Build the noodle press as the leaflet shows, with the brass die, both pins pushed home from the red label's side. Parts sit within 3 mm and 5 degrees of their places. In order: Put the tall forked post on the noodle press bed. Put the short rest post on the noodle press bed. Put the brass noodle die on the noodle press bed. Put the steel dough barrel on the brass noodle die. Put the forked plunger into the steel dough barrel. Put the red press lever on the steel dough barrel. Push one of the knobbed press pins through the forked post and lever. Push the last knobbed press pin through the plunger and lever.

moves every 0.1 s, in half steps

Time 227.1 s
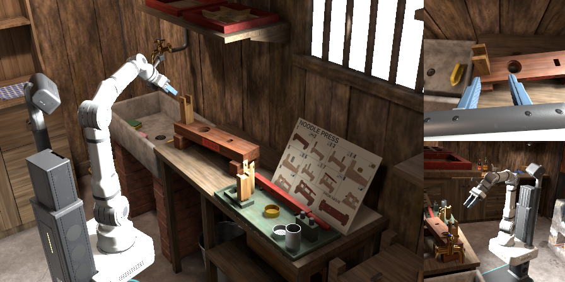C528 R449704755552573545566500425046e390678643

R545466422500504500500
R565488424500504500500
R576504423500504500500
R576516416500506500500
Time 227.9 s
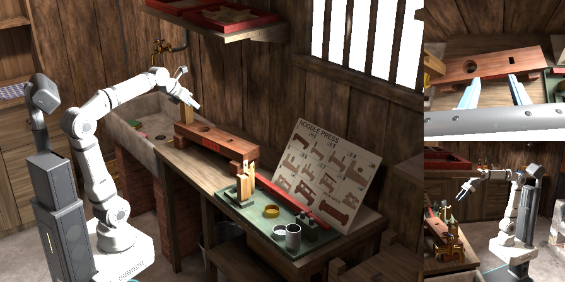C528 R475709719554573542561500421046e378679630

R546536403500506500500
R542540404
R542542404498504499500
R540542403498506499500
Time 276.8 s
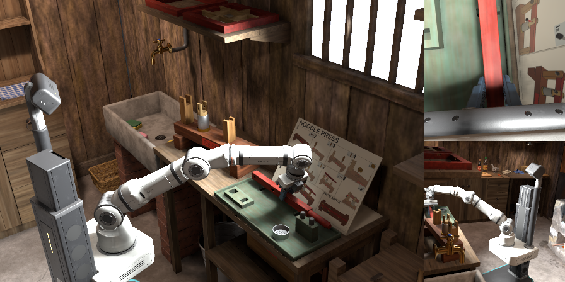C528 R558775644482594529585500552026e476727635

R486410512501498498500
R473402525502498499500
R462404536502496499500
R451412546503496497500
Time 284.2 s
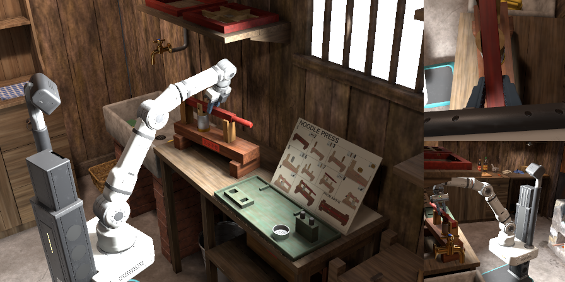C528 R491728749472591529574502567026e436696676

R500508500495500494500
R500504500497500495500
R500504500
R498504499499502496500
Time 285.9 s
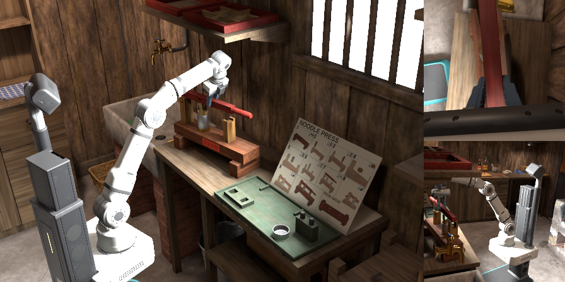C528 R492718749481592534574490566026e433694676

R501484498513500483500
R495490494512500483500
R495494494
hold
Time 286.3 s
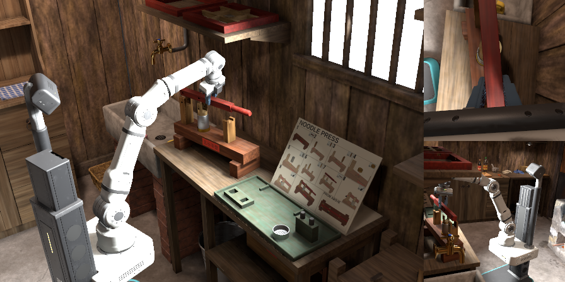C528 R491717748490591540573479565026e426689670

hold
hold
hold
hold
R498500499502500501500
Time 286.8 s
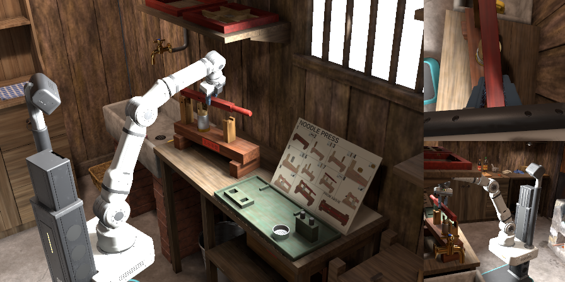C528 R491717749490591540573480565026e426689670

R496502499504500499500
R496504499506500500500
R498504499
R500508500
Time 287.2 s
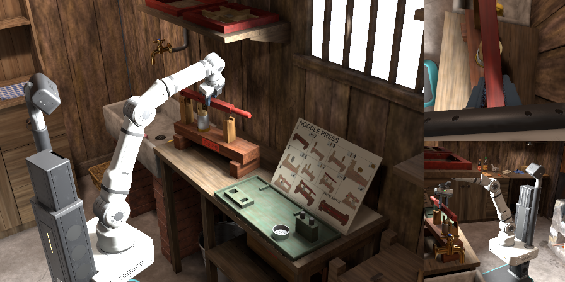C528 R491718749490590543573478565026e425688669

R500508500
R498506499
hold
R499498498
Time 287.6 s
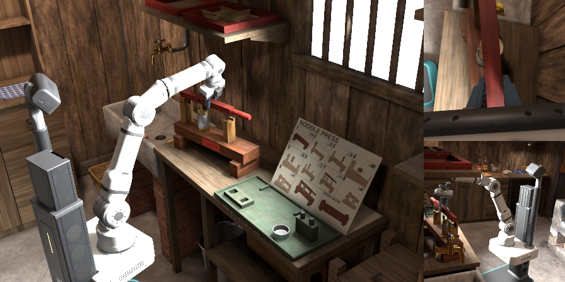C528 R491720749490590542573478565026e424687668

R497496497
R497498497497500503500
R498502499493500510500
R502506501489500515500
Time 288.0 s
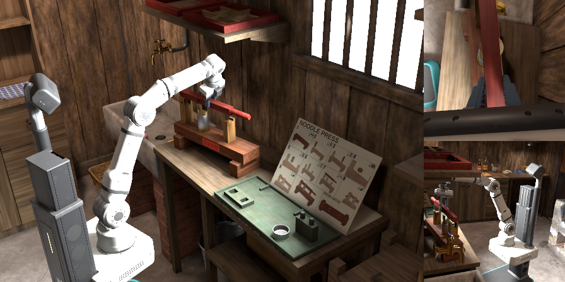C528 R490719748489590541573480565026e426688669

R502506501489500515500
R500506500492498512500
R500506500500498508500
R502508501505500506500
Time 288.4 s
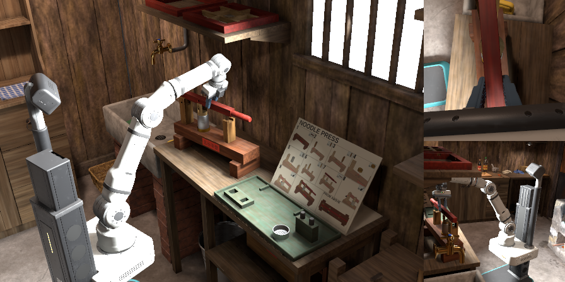C528 R491721749479591535574492566026e431692673

R502508499505500504500
R502508501505498504500
R502508501
R500504500504500501500
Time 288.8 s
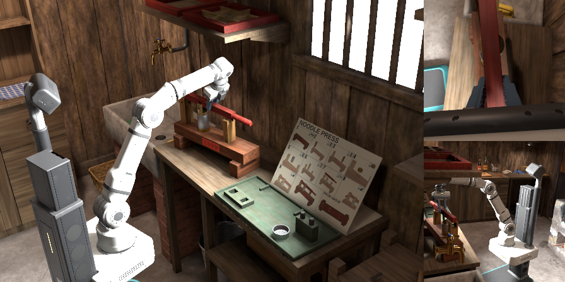C528 R491723749476589538574491566026e432692673

R498502499
R498502499501500502500
R500502500501500502500
R499500498
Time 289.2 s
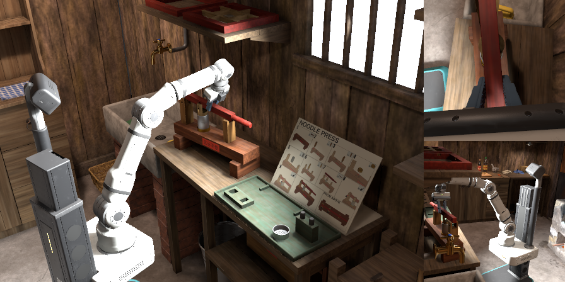C528 R491724749475588540574491566026e432692672

R497498495501502498500
R497498497500502500500
R498500499496500507500
R500504500490500514500
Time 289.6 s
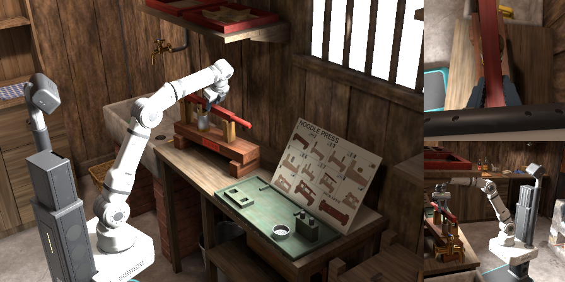C528 R490724748474588539575493566026e432692672

R502504501493498510500
R502502501
R500500500
hold
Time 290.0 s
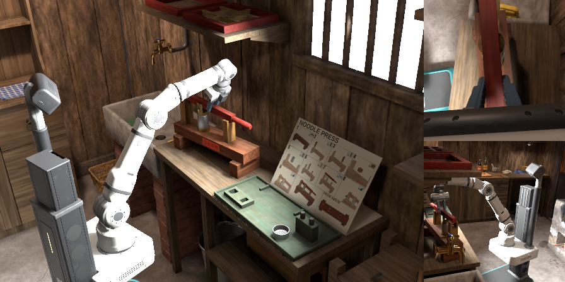C528 R491725749470588536575498566026e435694674

hold
hold
hold
R501498498499500502500
R501502498497500503500
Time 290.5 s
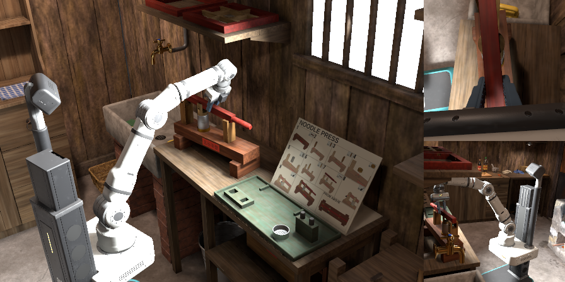C528 R491726749470588536575499566026e435694674

R502506501495500503500
R500510500494498500500
R500510500493500496500
R500508500494500494500
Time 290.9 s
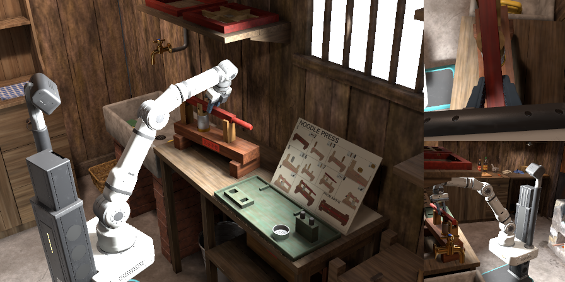C528 R491728749469590532575502567026e436695676

R500508500494500494500
R500506500497500495500
R498504499
R499502498501500498500
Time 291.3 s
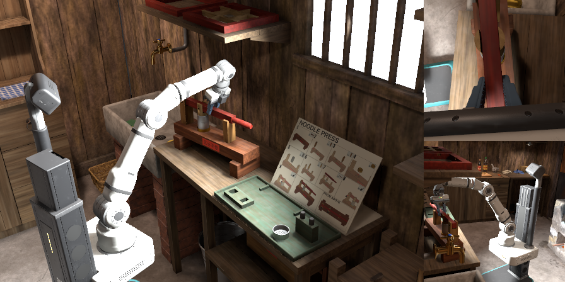C528 R491729749473592529575501567026e435695676

R500502500501500498500
R500502500501500498500
hold
hold
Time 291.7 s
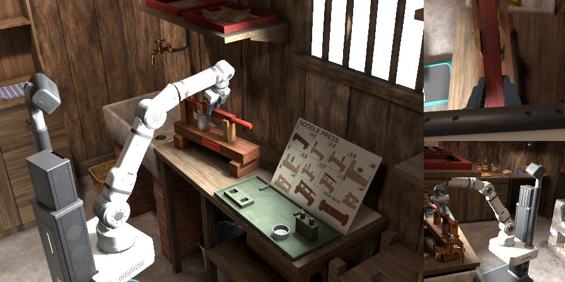C528 R491730749474592529575500567026e434694676

R498500499500500500514
hold
hold
hold
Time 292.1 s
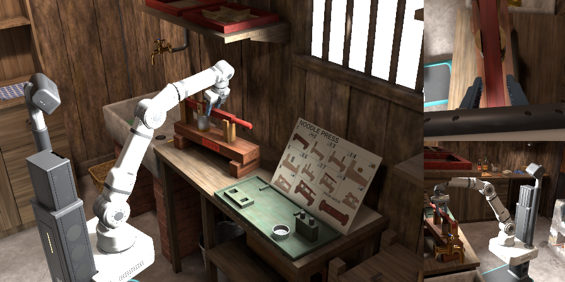C528 R491730749474592529575500567040e434694676

hold
hold
R506484495
R510468488
R514456481
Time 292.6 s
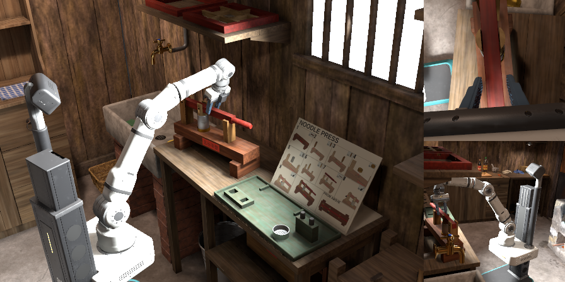C528 R492727748474592529574500567040e435695676

R518452470500502500496
R528458444499514504500
R538470417498526508500
R539482407496542511500
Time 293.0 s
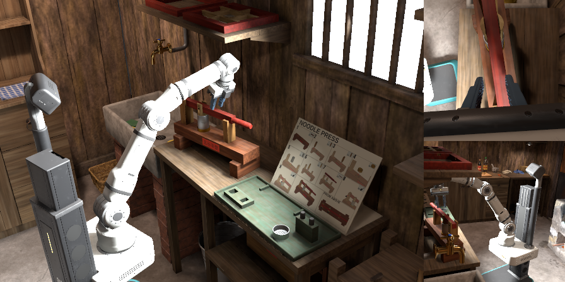C528 R497719737475592531580502559036e438695672

R535490414493556515500
R529496427493562517500
R528500435494562519500
R526504441496562520500
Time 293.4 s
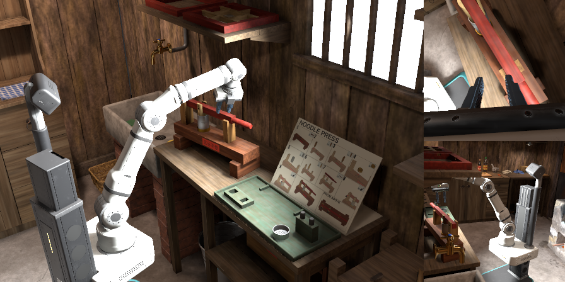C528 R504717721478590538597515521036e435691662

R526506441496562520500
R524506441496562520500
R524508441496562520500
R524510441496562520500
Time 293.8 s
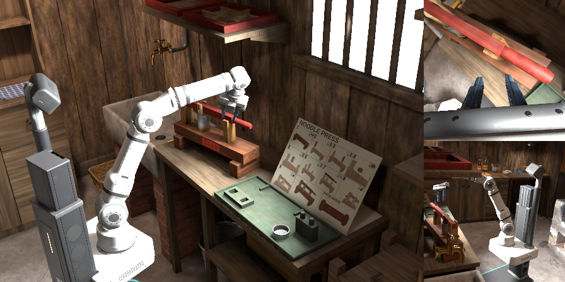C528 R510719708484588544593529477036e432688655

R524510442498562520500
R526512443500562521500
R526512441500562521500
R526514441502562521500
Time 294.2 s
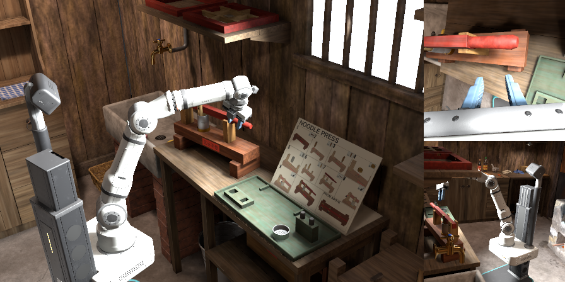C528 R515721696492586550568541439036e430686650

R526516441502560521500
R526516441504560522500
R526516441504560522500
R526516441506562523500
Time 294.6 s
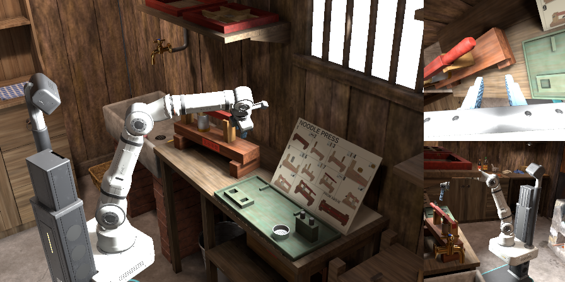C528 R520725683501584554528551419036e428685645

R526518441508562523500
R526518441508560523500
R526518441508560523500
R526518443509560524500
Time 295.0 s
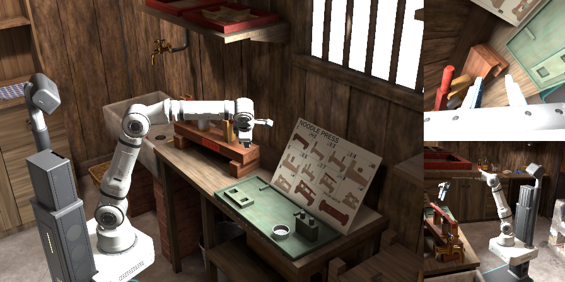C528 R526729671511582556482557420036e427685641

R526518441510560522500
R527520439512560522500
R527518439514560523500
R527520439514560523500
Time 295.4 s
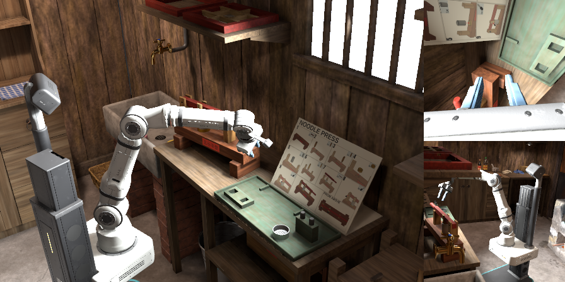C528 R532732658522580556442557442036e426685637

R527520439514560521500
R526520441517560520500
R527522439517558520500
R529522440519558520500
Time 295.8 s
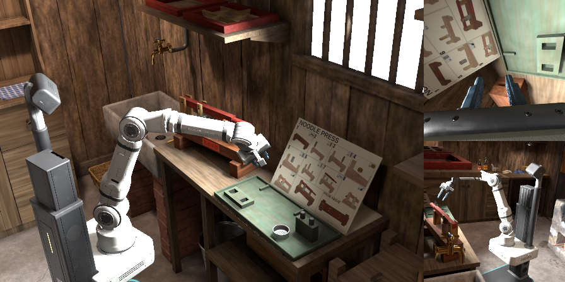C528 R537737646534577554416550480036e427685634

R529520438519558520500
R528520437521560519500
R527520439522560517500
R528522437524558518500
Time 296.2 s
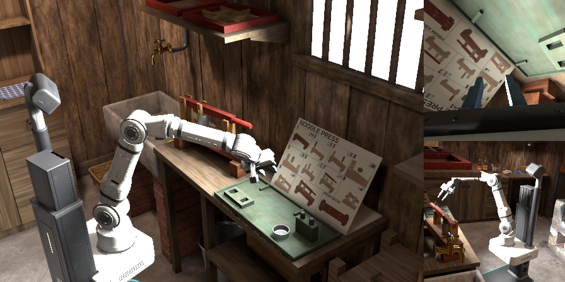C528 R543741633545575549411538525036e428686631

R528522437524558518500
R528522435524558516500
R528522437527558515500
R532526430528558513500
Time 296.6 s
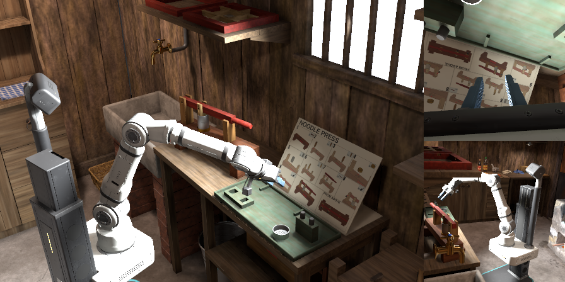C528 R549746619555572542426519565036e430687627

R535530421528556513500
R541536412522546509500
R546542412517534505500
R541540435510520503500
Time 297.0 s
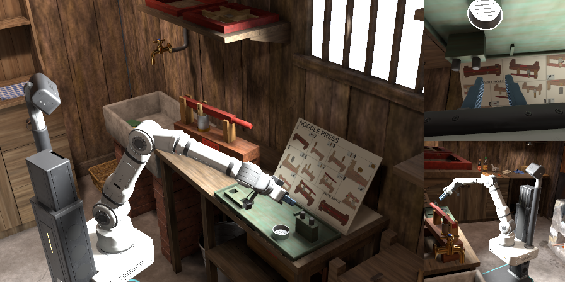C528 R556752604563570534450503586036e437692620

R530530463
R517516486500502500500
hold
hold
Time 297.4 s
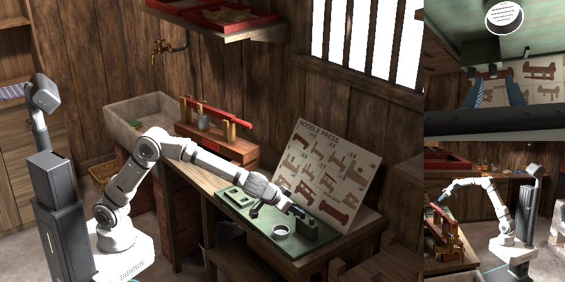C528 R561758597564570533455499589036e442696617

hold
R511508504
R521518506498500499494
R528528511
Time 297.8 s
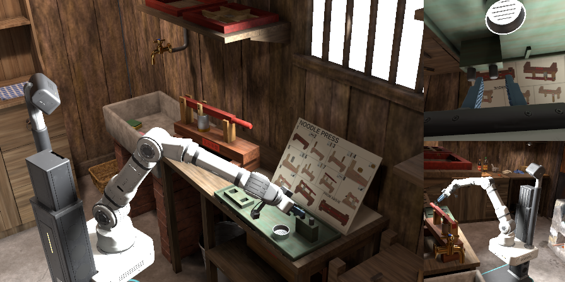C528 R563759597564570532455499589036e444697617

R529528513
R524526511
R519518508
R509508505501500498500
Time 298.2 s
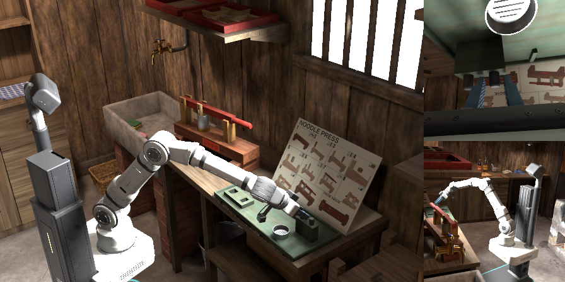C528 R568765600564570532455500589030e448700617

hold
hold
R498498499500500500477
hold
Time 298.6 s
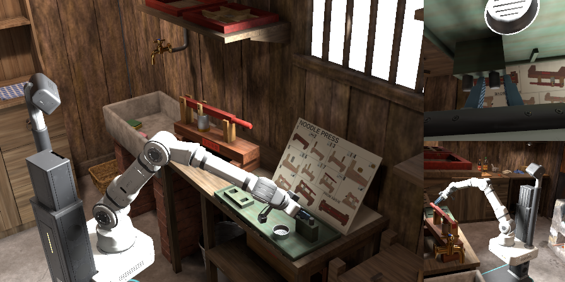C528 R569765600564569532455500589030e448700617

hold
hold
hold
hold
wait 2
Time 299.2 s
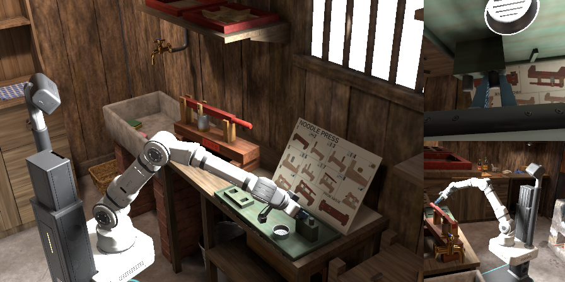C528 R569765600564569532455500589016e448700617

R500482500
R500464500
R500450500
R500450500
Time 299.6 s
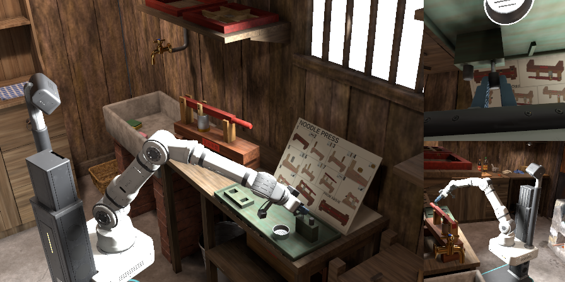C528 R569759600564569532455500589016e447699617

R499446502
R498446501
R493450508
R483456520498500499500
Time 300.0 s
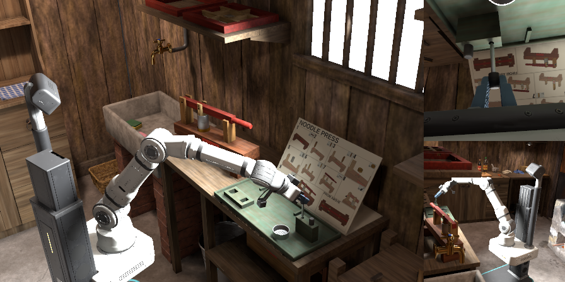C528 R568748600564569532455500589016e445698618

R463462547494496498500
R440468572491488495500
R424476592482476490500
R417482600472466487500
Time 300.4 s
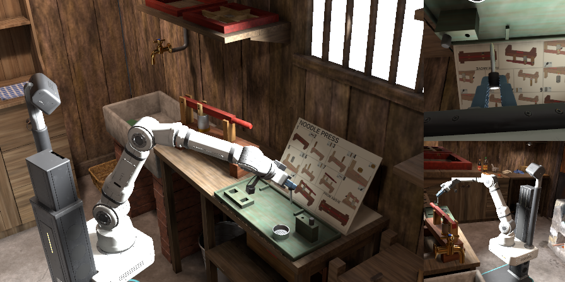C528 R557742614564569533448509585016e433688626

R417486600467458484500
R421490595464454483500
R424494592462452480500
R424494592460450479500
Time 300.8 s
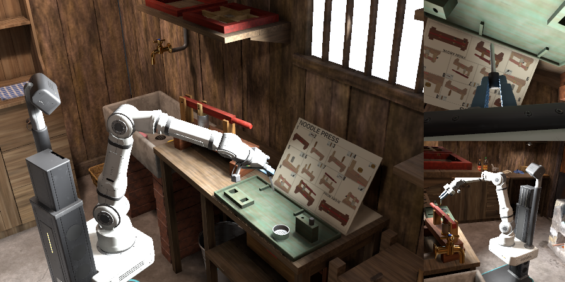C528 R541739634563570534428536559016e415681636

R424492592462450480500
R424492592462450480500
R424494592463450478500
R423494594463450478500
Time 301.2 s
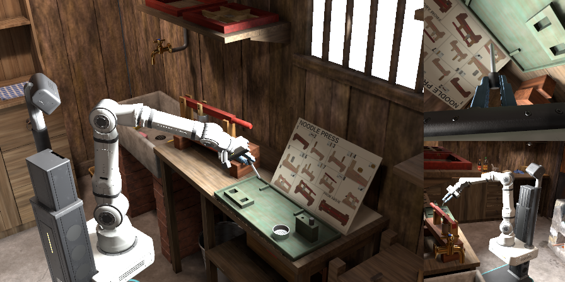C528 R525738654561570537421559518016e398678641

R424494592463452478500
R424492592463452478500
R424492592465450479500
R424492592465450477500
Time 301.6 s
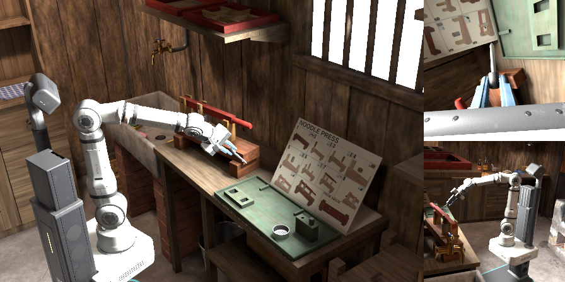C528 R509736673559571539434570473016e383678641

R424494592465450477500
R424494592463450476500
R426494590463450476500
R424494592465450477500
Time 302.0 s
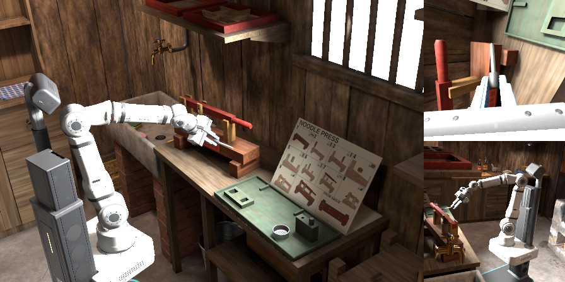C528 R493735692558571541463567436016e373679636

R424492592466452475500
R424492592466452475500
R426492592466450475500
R426492592466450475500
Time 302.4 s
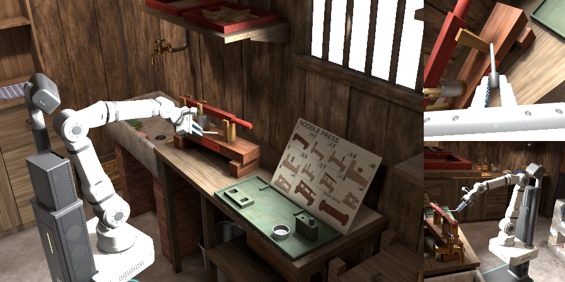C528 R477734712556571543501551414016e373680628

R426492592468450476500
R426494592468450476500
R425494594466450475500
R424494598468452474500
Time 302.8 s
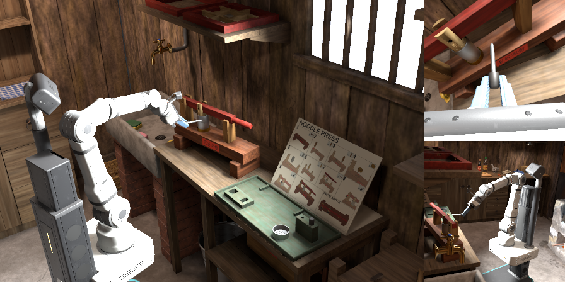C528 R463732729554571545536529411016e380679627

R423492602472456477500
R424492604477462480500
R433494603483474487500
R445496592492486493500
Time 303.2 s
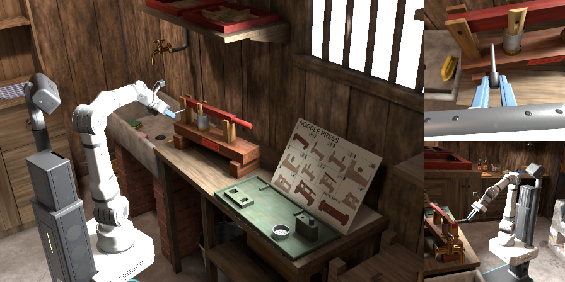C528 R445731752552572546565502424016e388678636

R468496570497494497500
R488498546
R499498523
R501500509
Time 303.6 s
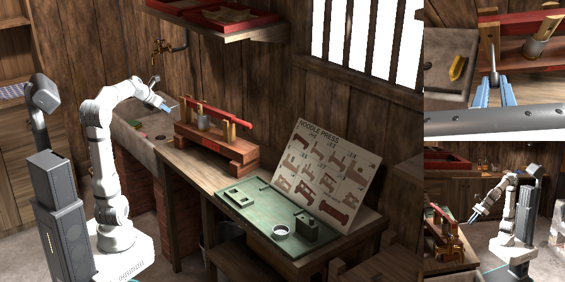C528 R441731763552572546567500426016e391678645

hold
hold
R500498500
R504496501
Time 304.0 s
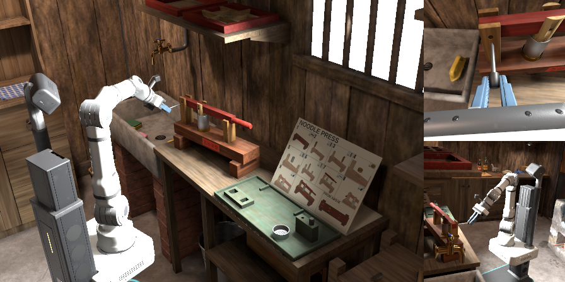C528 R441730763552572547567500426016e391678645

R505494506500498500500
R508496507
R508496507
R508498507
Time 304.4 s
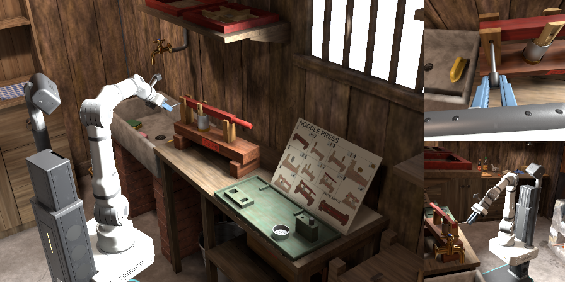C528 R443729765551572547568500426016e391678647

R508500509
R510500509
R510500507
R508498507
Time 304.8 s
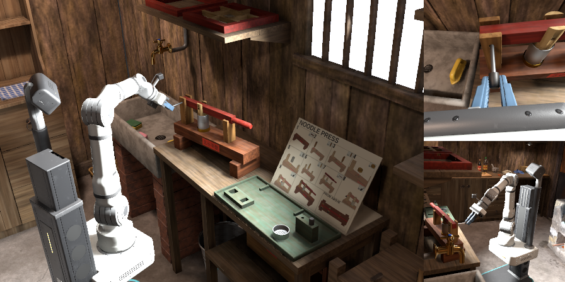C528 R445729766551572547567500426016e392678649

R508498507
R508500509
R508500509
R508500509
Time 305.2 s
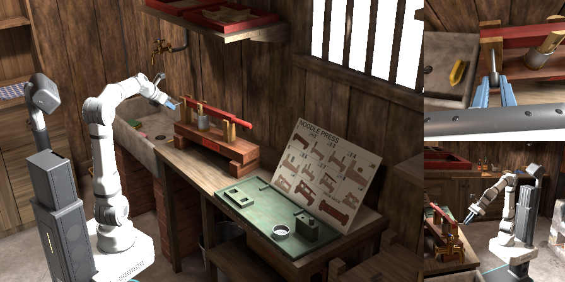C528 R446729768552572547567500426016e392678651

R510498507
R508500507
hold
hold
hold
